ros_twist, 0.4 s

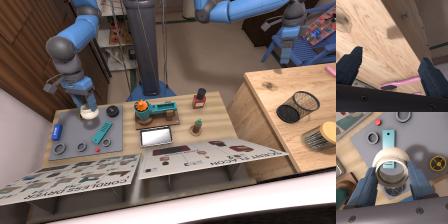R 480 -234 948, 32 -2 -95, -33 -94 -9, 51. L 359 620 1045, 24 35 -90, -79 62 3, 94. Base. Camera 843 52 1461, -51 6 -86, 11 99 1

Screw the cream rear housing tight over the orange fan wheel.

right_twist: {linear: {x: -0.016, y: 0.216, z: 0.103}, angular: {x: -0.04, y: -0.02, z: 0.65}}
right_gripper: {position: 0.041}
left_twist: {linear: {x: 0.000, y: 0.000, z: 0.000}, angular: {x: 0.00, y: 0.00, z: 0.00}}
left_gripper: {position: 0.094}
cmd_vel: {linear: {x: 0.000, y: 0.000}, angular: {z: 0.000}}
